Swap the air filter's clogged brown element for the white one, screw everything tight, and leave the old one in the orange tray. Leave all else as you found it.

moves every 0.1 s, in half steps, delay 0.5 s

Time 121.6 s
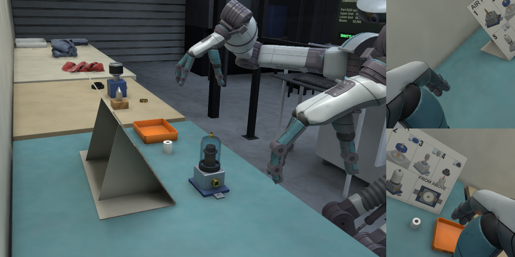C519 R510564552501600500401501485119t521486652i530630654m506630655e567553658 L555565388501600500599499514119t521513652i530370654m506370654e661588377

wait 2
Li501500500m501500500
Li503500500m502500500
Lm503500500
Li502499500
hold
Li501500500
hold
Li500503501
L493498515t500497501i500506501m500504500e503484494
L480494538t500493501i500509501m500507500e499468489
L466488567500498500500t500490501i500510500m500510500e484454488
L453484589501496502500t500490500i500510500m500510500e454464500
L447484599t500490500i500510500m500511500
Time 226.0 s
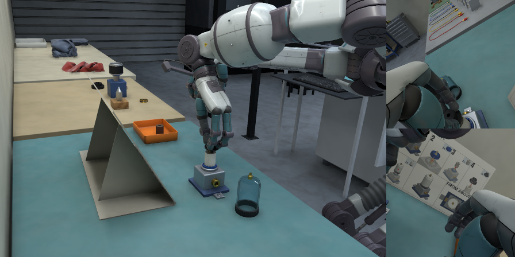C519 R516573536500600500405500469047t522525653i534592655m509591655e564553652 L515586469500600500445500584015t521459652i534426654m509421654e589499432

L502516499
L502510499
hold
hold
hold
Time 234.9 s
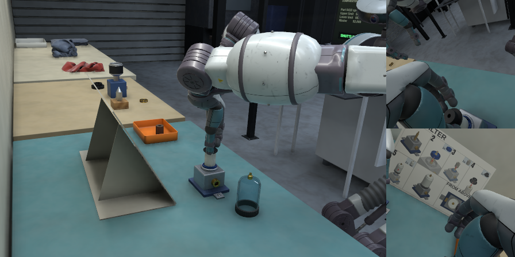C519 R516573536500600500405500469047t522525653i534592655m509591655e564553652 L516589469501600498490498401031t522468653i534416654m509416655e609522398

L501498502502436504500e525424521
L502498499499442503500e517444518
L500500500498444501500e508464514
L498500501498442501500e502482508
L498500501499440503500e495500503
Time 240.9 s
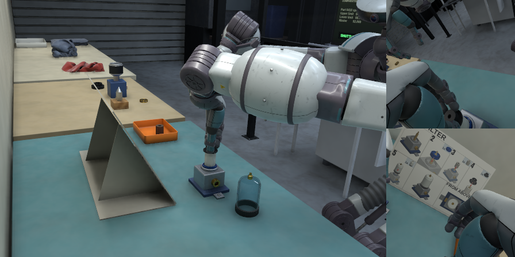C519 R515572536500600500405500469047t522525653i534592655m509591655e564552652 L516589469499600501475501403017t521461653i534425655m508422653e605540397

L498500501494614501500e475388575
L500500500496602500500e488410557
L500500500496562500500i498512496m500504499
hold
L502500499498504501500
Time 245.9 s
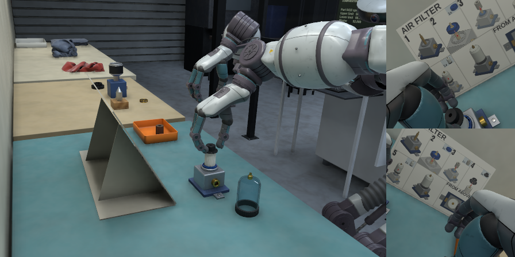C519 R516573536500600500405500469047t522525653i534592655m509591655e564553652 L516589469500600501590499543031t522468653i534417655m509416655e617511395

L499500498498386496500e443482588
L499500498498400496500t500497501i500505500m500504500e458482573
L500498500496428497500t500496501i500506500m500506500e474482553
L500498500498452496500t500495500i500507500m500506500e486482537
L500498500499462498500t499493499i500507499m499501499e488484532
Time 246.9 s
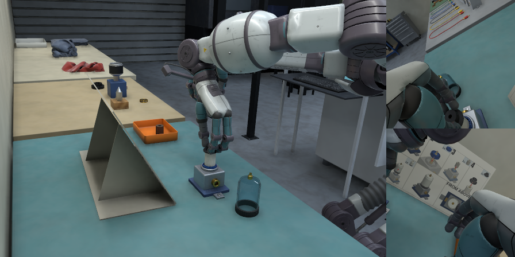C519 R516573536500600500405500469047t522525653i534592655m509591655e564553652 L515589469500600500441500581022t521464654i534424655m510420656e588505429

L499502498502500499500t502486496i498507497m500508497
L499502498500522500500i498507498
L500502500500564500500t502484496i498508498m500509497e518500465
L500500500501600502500t502482495m500510496e528514430
L500502500501614502500t502481495i498510497m500511496e535530406
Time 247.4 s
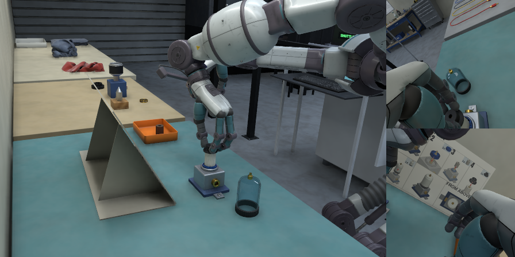C519 R516573537500600500405500469047t522525653i534592655m509591655e564553652 L515589469500600500424500565020t521463653i534425655m509420655e588492442

L500502500501616502500e541542396
L501502502501614502500e549550389
L501502502501614502500e557564380
L501500502502614504500e566570379
L503500501504616503500e577580378
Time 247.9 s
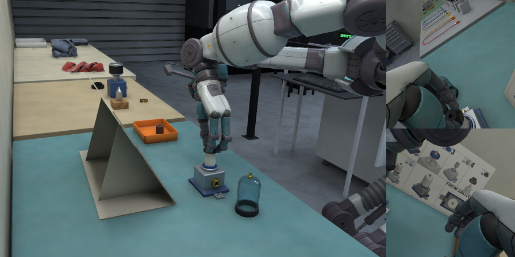C519 R516573537500600500405500469047t522525653i534592655m509591655e564553652 L515589469501600500462500592020t522462653i534425655m509420655e590493436

L503500501503616501500
L502500499503612501500i498511496m499512495
L503500501503606501500
L503500501504600500500e574542435
L503500501504592500500
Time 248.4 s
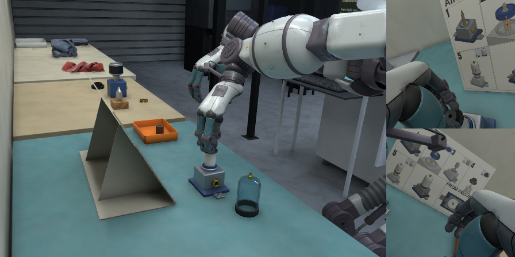C519 R516573536500600500405500469047t522525653i534592655m509591655e564553652 L515589469500600499556501583019t522462653i534425655m509419655e602506410

L503500501504584500500
L503500501503578501500e531528474
L504500500502576499500
L504500500502574499500
L502500499501572497500e491544496
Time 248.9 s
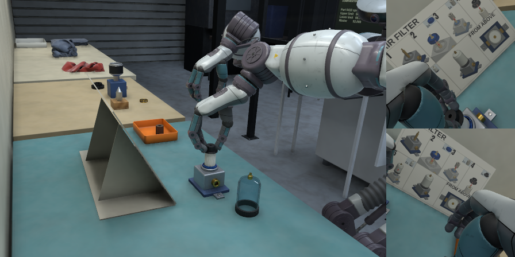C519 R516573536500600500405500469047t522525653i534592655m509591655e564553652 L515589469500600499600500506019t522462653i534425655m508419655e621519390

L502500499501574497500
L502500499501578497500
L502500499501580497500
L504500498501586497500
L502500499499592498500
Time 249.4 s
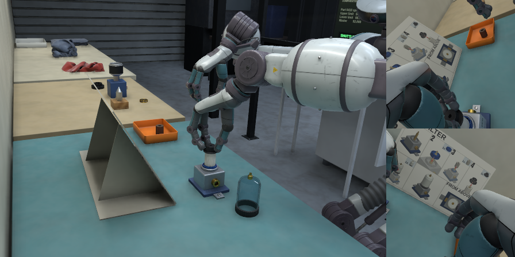C519 R516573536500600500405500469047t522525653i534592655m509591655e564553652 L516589469499600499582501443019t521461653i534425655m508419655e627526384

L501500497497602499500e418518558
L501500497496608497500
L499500498496612497500e405498584
L499500498495614498500e410482590
L499500498496614500500
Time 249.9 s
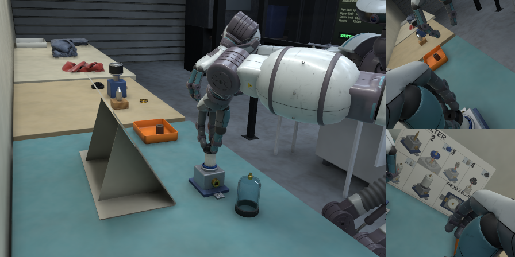C519 R516573536500600500405500469047t522525653i534592655m509591655e564553652 L516589469499600501527501404019t520461653i534425655m508419656e619537387

L499500498494614501500e429472587
L498500501494614501500e441440584
Re499502498 L498500501492614502500t503481494i498509497m500510496e456402583
L498500501492614502500e470388578
L499500498494610501500e486400562
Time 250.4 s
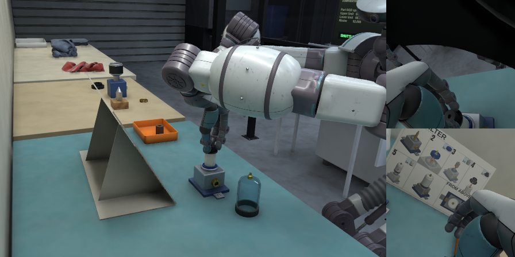C519 R516573536500600500405500469047t522525653i534592655m509591655e564553652 L516589469499600502438501422019t520462653i534426655m508419655e598540404

L499500498494578501500e496434539
L499500498496538502500
Lt499481494
hold
hold
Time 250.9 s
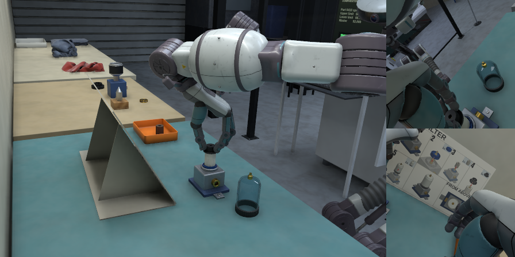C519 R516573536500600500405500469047t522525653i534592655m509591655e564553652 L515589469500600502400500499019t522462653i534425655m508420655e585525423

Lt500488497i499505498m500506498
Lt501498500i500501500m500501500
Lt501501500i500499500m500499500
hold
Lt500501500i500499500m500499500
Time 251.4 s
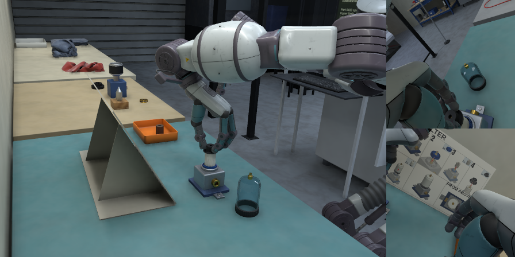C519 R516573536500600500405500469047t522525653i534592655m509591655e564553652 L515589469501600501406500534019t521462653i534426655m508420655e584517428

Li500498500m500498500
Lt500504500i500496500m500496500
Lt500505500i500492500m500496500
Lt500503500m501498500
Lm501501500
Lt500499500i500499500
hold
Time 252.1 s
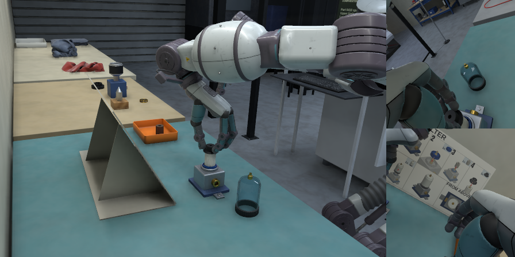C519 R516573536500600500405500469047t522525653i534592655m509591655e564553652 L515589469500600500406500534023t521465654i534424655m508418655e584517428

L500498500500484500500
L500500500500444500500e504506491
L502500499500406500500
L501500497500388500500e524512457
L503500496502384499500e538508440
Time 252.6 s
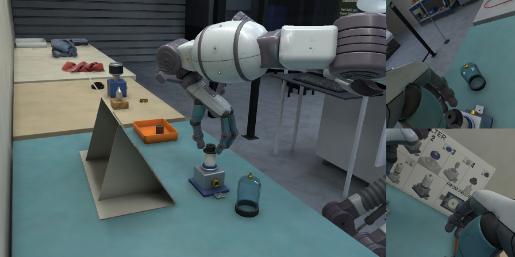C519 R516573536500600500405500469047t522525653i534592655m509591655e564553652 L515589469500600500406500534032t521469654i534416655m509416655e584516428

L503498496503384501500
L504498498504384500500
L502498499504386500500e576528401
L502500499504386500500e584534399
L503500501504386503500
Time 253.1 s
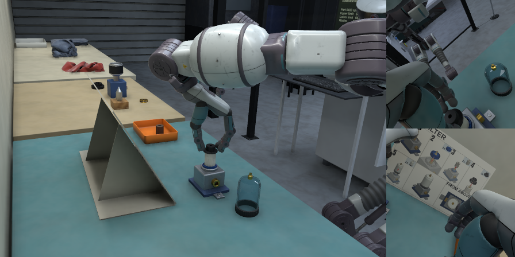C519 R516573536500600500405500469047t522525653i534592655m509591655e564553652 L515589469499600499404499472031t521468654i534416655m509416655e586519424

L503498501504386503500e596492418
L501494502505392504500m500500499e594466435
L501496502505398504500
L502498504504410503500e566450471
L502500504504422503500
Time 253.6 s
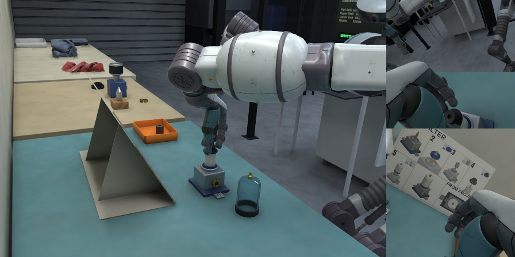C519 R516573536500600500405500469047t522525653i534592655m509591655e564553652 L516589469501600498461499408031t521468654i534416655m509416655e602522404

L501500502502428504500e540424506
L501500502500434504500
L501498502499440503500e520430521
L501498502499444503500e512458514
L500500500500444500500e505478509
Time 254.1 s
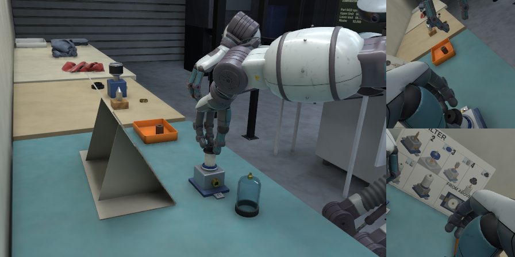C519 R516573536500600500405500469047t522525653i534592655m509591655e564553652 L516589469501600500554499416031t521468654i534416655m509416654e621515391

L499500498498442501500e499494503
L498500501498438501500e490514499
L498500501499434503500e482530496
L498500501499428503500e470544498
L497500499498414501500e450560505
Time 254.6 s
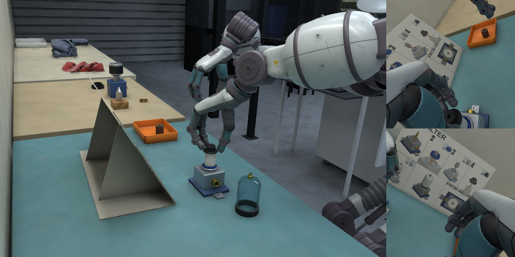C519 R516573536500600500405500469047t522525653i534592655m509591655e564553652 L516589469500600500587500451031t521468654i534416655m509416654e627499394

L497500499498400501500e426572520
L497500499497390499500e411548546
L498502501497386499500
L497500504497386499500e407488589
L499498503497386499500e416474596
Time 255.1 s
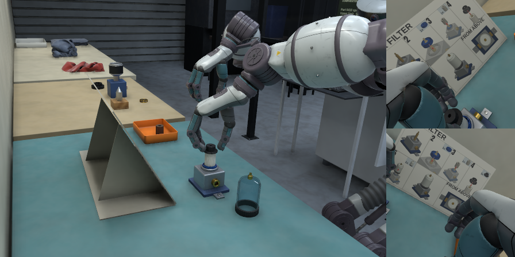C519 R516573536500600500405500469047t522525653i534592655m509591655e564553652 L516589469500600501599500510031t521468654i534416655m509416654e625504393

L498498501496386497500e423474597
L499498498496386497500
L499502498497386495500e440482590
L499502498498392496500t500497500i500503500m500502501e455462588
L498496501496418497500t500494500i500506500m500505501e471464568
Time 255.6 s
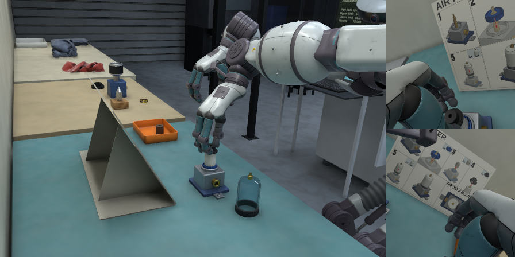C519 R516573536500600500405500469047t522525653i534592655m509591655e564553652 L515589469499600502550499587031t521468654i534416655m509416654e605512404

L500496500498444496500t500494500i500506500m500505500
L501498497499460498500t500494499i500506499m500506499
L499500498499464498500t500499500i500506500m500502499e490492524
L501502502499466498500i500505500m500501499e497440557
L501500502502466499500t501499499i500505500e502402588
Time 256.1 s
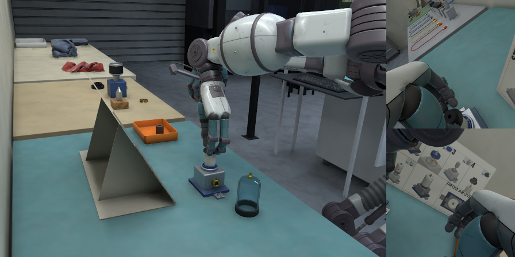C519 R516573536500600500405500469047t522525653i534592655m509591655e564553652 L515589469499600501458499591029t521466654i534418655m509417655e590507424

L501498502500476500500t501494499i499502499m500503499e505422572
L500500500500488500500t502487497i498505498m499506498
Lt502481495i498508497m499509497
L499502498502502499500t502479494i498511496m499511496
L500502500500536500500e507500485
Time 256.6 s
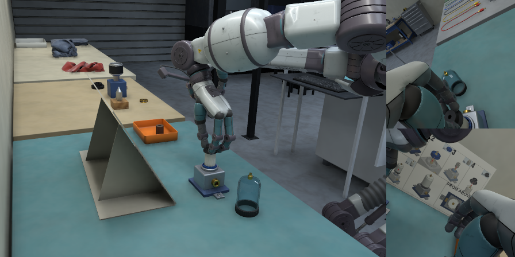C519 R516573536500600500405500469047t522525653i534592655m509591655e564553652 L515589469500600500432500573021t520465654i534426655m509420655e587502433

L500502500500578500500e520506453
L500502500501608502500e528524418
L500502500501614502500e538532402
L501502502501616502500e544540394
L501502502501616502500e551552388
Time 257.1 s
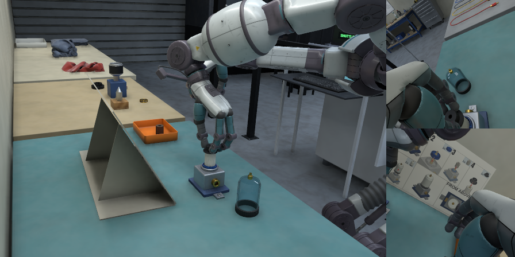C519 R516573536500600500405500469047t522525653i534592655m509591655e564553652 L515589469500600500425500566019t520463653i534426655m508420655e587492442

L501502502502616504500e560572376
L501502502504616503500e570584373
L503500501504616503500e578586380
L503500501503614501500
L503500501503610501500e585550413
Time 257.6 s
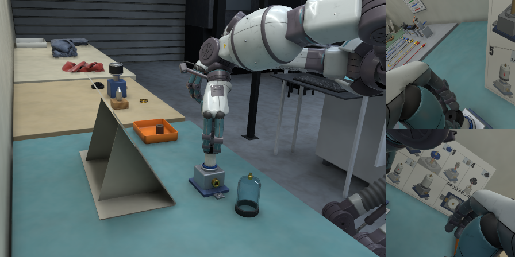C519 R516573536500600500405500469047t522525653i534592655m509591655e564553652 L515589469501600499506501600019t521462653i534426655m508420655e594497426

L503500501503606501500
L504500500504598503500e570536441
L504500500503590501500t502481494
L504500500504584500500
L503500501504578498500e526530477
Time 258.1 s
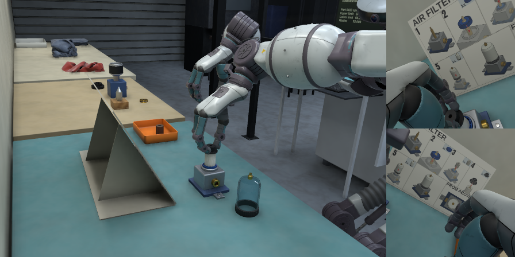C519 R516573536500600500405500469047t522525653i534592655m509591655e564553652 L515589469501600498586500551019t521462653i534425655m508420655e611514398

L502500499502574499500
L503500501502572499500
L502500499502574499500e487566493
L502500499501576497500e474576503
L504500498501578497500
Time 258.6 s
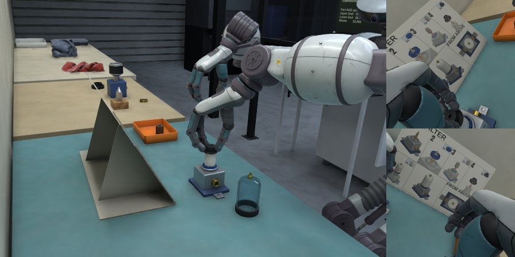C519 R516573536500600500405500469047t522525653i534592655m509591655e564553652 L516589469500600499597500474019t520461653i534425655m508419655e625522386

L502500499499584498500
L502500499499590498500
L501500497499598498500e425524550
L501500497496606497500
L499500498495612498500e406502579
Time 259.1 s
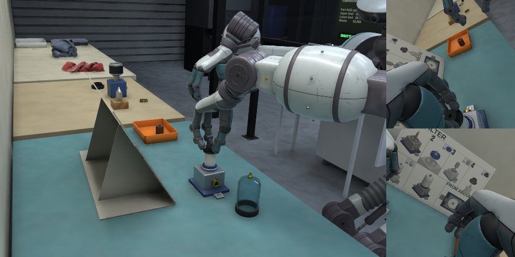C519 R516573536500600500405500469047t522525653i534592655m509591655e564553652 L516589469499600500562500422019t519461653i534425655m508419655e625535384

L499500498495614498500e407486588
L499500498496614500500e415476590
L499500498496614500500
L500500500493612499500e432460588
L498500501493610499500e448426581
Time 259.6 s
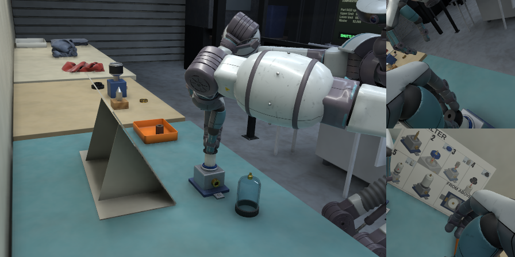C519 R516573536500600500405500469047t522525653i534592655m509591655e564553652 L516589469499600501484501401018t518461653i534426655m508419655e610543393

L498500501492606502500e464392572
L498500501495608503500e478384569
L499500498495604503500e491398555
L499500498495570503500e496438534
L499500498495530503500
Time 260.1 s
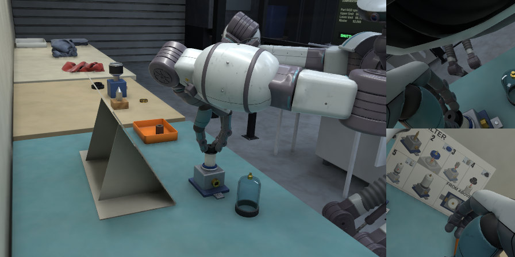C519 R516573536500600500405500469047t522525653i534592655m509591655e564552652 L516589469500600503409501458019t519462653i534426655m508420655e590540413

hold
hold
Lt501486496i498509497m501508496
Lt501493499i499504499m500504499
Lt501500500i500501500m500501500
